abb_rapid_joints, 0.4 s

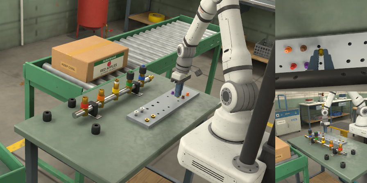R joints 29 30 125 0 25 -33, 426 -206 56, 0 0 -100, -6 100 0, 11. Torso joints 520. Base. Camera -378 1245 866, 52 -73 -45, -77 -63 12
MoveAbsJ [29.3,29.7,125.4,0.0,25.0,-32.5], vmax, fine, tool0;
g_MoveTo 11.4;
Set_torso [520.2];
Set_base [0.0,0.0,0.0];

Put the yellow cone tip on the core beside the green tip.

MoveAbsJ [19.1,25.0,120.6,0.1,34.6,-22.3], vmax, fine, tool0;
g_MoveTo 7.7;
